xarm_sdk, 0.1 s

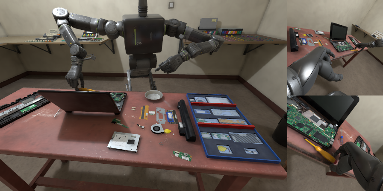R 351 -450 16, -1 0 -100, 95 -32 -1, 18, tips 15 24 124, 15 71 126, 6 43 72, -10 40 66, -21 39 59. L 377 39 123, -43 -75 -50, -87 50 0, 47, tips 15 -4 125, 15 -89 126, 6 -43 74, -10 -40 66, -21 -39 60. Base. Camera 1098 -164 399, -83 12 -54, 16 99 -2
right.set_servo_cartesian([351.1, -450.5, 16.3, -179.6, 0.3, 71.3])
right.set_gripper_position(163)
right.move_thumb(14.8, 23.6, 124.1)
right.move_index(15.3, 70.5, 125.6)
right.move_middle(6.3, 43.5, 71.8)
right.move_ring(-9.7, 40.0, 65.8)
right.move_little(-21.3, 38.8, 59.4)
left.set_servo_cartesian([377.3, 39.2, 123.1, 179.5, -59.7, -119.3])
left.set_gripper_position(417)
left.move_thumb(15.3, -4.2, 124.6)
left.move_index(14.9, -88.9, 125.7)
left.move_middle(6.1, -43.5, 74.1)
left.move_ring(-9.8, -40.5, 65.9)
left.move_little(-21.5, -39.2, 59.7)
base.move(0.0, 0.0, 0.0)

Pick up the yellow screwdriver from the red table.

right.set_servo_cartesian([353.7, -444.3, 17.2, -179.6, 0.3, 71.4])
right.set_gripper_position(162)
right.move_thumb(14.9, 23.7, 124.1)
right.move_index(14.8, 69.7, 125.5)
right.move_middle(6.3, 43.5, 73.8)
right.move_ring(-9.8, 39.9, 65.0)
right.move_little(-20.9, 39.0, 59.3)
left.set_servo_cartesian([377.4, 39.2, 123.0, 179.5, -59.7, -119.4])
left.set_gripper_position(413)
left.move_thumb(15.3, -4.3, 124.7)
left.move_index(15.7, -89.7, 125.8)
left.move_middle(6.1, -43.5, 74.2)
left.move_ring(-9.9, -40.5, 65.9)
left.move_little(-21.1, -39.2, 59.0)
base.move(0.0, -0.1, 0.0)
